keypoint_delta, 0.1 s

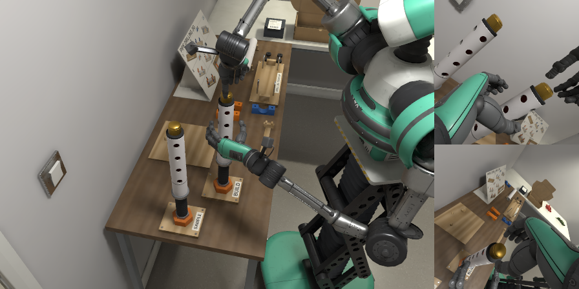R 36 635 884, -1 100 0, 11 0 99, 52, tips 15 13 124, 21 80 126, 4 80 125, -12 81 122, -27 83 109. L 39 747 844, -10 -2 100, 100 -1 10, 76, tips 15 -1 125, 21 -92 125, 4 -92 125, -12 -93 122, -27 -94 107. Base. Camera 1114, 1 70 71, 100 -1 0

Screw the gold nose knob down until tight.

R500465499500501495501501504t500500500i500500500r500499500l500500500 L503499463506501499497501499t500500500i500500500m500501500r500500500l500500500 B500500500
